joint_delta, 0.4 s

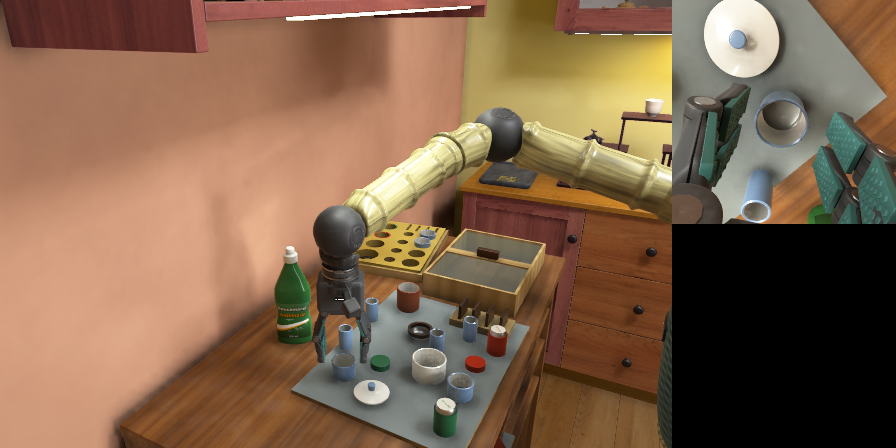R joints 105 3 78 87 106 79 -39, 681 252 824, -1 0 -100, 87 50 -1, 62. Torso joints 464. Camera 224 939 1408, 52 -77 -38, -83 -55 -2

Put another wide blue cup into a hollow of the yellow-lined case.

R493502493505493492502500
